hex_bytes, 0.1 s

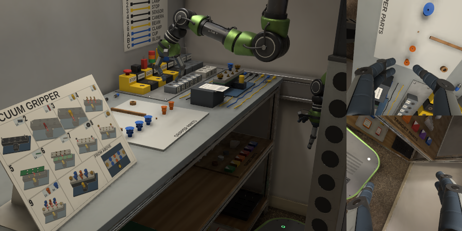R 610 719 1706, -14 87 48, -4 -49 87, 126, tips 0 -75 146, 12 74 147, -12 74 147. L -7 421 1551, 6 100 -1, -97 6 22, 36, tips 0 27 145, 12 -26 147, -12 -26 146. Base. Camera 1440, 0 35 94, 100 -1 0

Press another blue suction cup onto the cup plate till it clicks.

8027FD7FC80080080000080080080080080080080080080090C88380180D7F5767B73800800800800800800800800800800800800
